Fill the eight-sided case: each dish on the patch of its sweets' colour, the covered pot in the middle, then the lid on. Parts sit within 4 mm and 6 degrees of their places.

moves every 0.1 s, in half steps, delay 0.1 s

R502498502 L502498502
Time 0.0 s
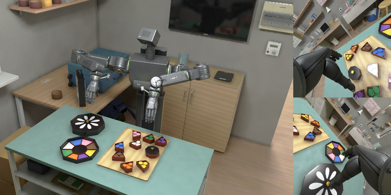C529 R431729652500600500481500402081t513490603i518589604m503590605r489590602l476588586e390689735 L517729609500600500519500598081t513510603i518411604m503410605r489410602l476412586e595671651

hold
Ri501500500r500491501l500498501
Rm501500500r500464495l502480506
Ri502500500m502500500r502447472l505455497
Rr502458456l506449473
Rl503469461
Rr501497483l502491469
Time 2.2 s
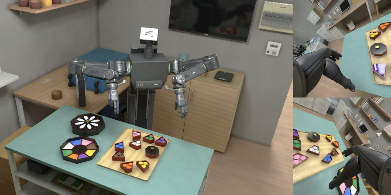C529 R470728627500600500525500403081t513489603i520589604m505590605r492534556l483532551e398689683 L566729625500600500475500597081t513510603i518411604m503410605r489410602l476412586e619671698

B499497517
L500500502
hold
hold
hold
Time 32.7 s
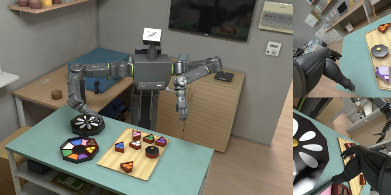C529 R431763633512597478596495528063t513501605i520577605m505577605r492534555l482533550e395705705 L561729615500600500487500599081t513510603i518411604m503410605r489410602l476412586e621671680

B520523439
B516518452
B510511469
hold
hold
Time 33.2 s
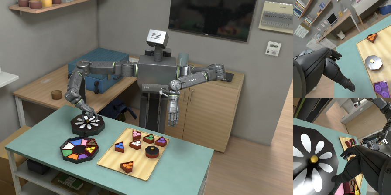C529 R423764644507597476599495509063t513501605i520577605m505577605r492534555l482533550e402705722 L547729601500600500506500600081t513510603i518411604m503410605r489410602l476412586e618671653

hold
hold
hold
hold
hold
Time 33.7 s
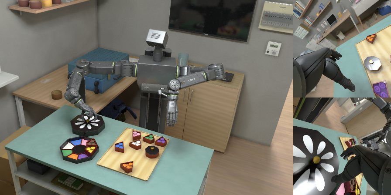C529 R422764645508597476599494509063t513501605i520577605m505577605r492534555l482533550e401705722 L546729602500600500506500600081t513510603i518411604m503410605r489410602l476412586e618671653

hold
R504498502m500501500
R522498500502500500500t500499500i500501500
R546500495504500502500m500501500
R579500490506500503500
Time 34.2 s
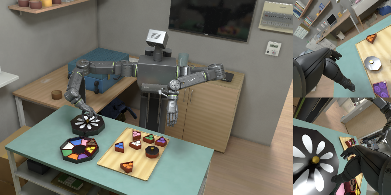C529 R424764645508597476599494509064t513501605i520578605m505577605r492534555l482533550e401705721 L547729602500600500506500600081t513510603i518411604m503410605r489410602l476412586e618671653

R605500487508500503500
R627500484510502503500
R637500483512502503500
R643500481512502503500
R645500481512500503500
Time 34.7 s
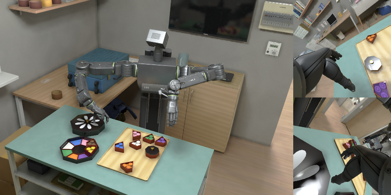C529 R447764641505599484600497508065t513501605i520578605m505578605r492534555l482533550e402704711 L547729601500600500506500600081t513510603i518411604m503410605r489410602l476412586e618671653

R647500482512500503500e521492397
R647500482512502503500e530490390
R645502482510502503500e540488383
R645504482510502503500e554492380
R639510483510502503500e562492383
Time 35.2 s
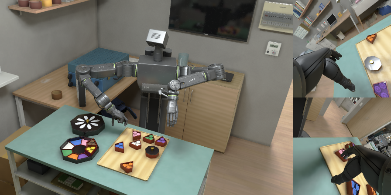C529 R478765637502600493600499507065t513501605i520578605m505578605r492534555l482533550e409702687 L547729601500600500506500600081t513510603i518411604m503410605r489410602l476412586e618671653

R627516484510502501500e569496390
R599526487508502501500
R570530493
R538524498502500500500
R516512500
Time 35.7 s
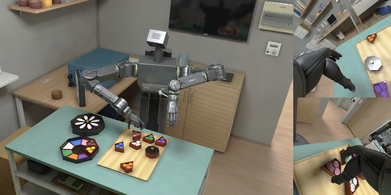C529 R500770634500600500600500506065t513501605i520578605m505578605r492534555l482533550e420703670 L547729601500600500506500600081t513510603i518411604m503410605r489410602l476412586e618671653

hold
hold
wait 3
R498500502
hold
hold
